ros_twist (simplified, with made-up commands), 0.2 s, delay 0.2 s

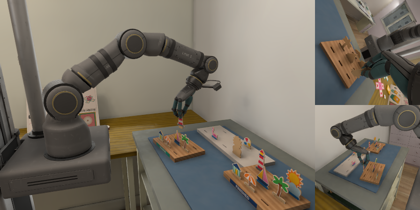R 448 98 111, -14 13 -98, -90 -42 7, 0, tips 13 33 105, 19 44 105, 3 45 105. Base. Camera 198 -697 396, 19 94 -28, 98 -21 -4

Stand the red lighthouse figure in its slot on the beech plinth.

twist: {linear: {x: 0.000, y: -0.005, z: -0.036}, angular: {x: -0.03, y: 0.01, z: -0.06}}
gripper: {position: 0.000}
thumb: {thumb_x: 0.000, thumb_y: 0.000, thumb_z: 0.000}
index: {index_x: 0.000, index_y: 0.000, index_z: 0.000}
middle: {middle_x: 0.000, middle_y: 0.000, middle_z: 0.000}
cmd_vel: {linear: {x: 0.000, y: 0.000}, angular: {z: 0.00}}
